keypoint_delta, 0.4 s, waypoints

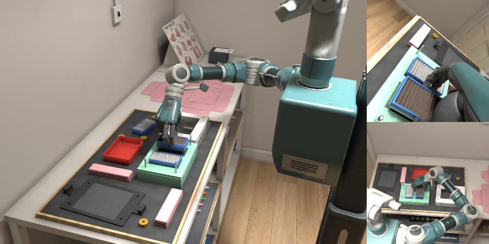R -27 636 1052, 1 100 0, -28 0 -96, 49, tips 15 15 124, 24 79 125, 7 79 125, -9 41 59, -21 40 53. Base. Camera 743, 1 48 88, 100 -2 0

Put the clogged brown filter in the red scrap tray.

R500494500495500486505500514t501513498i499494500m500494499r499501498l500500500 B500500500
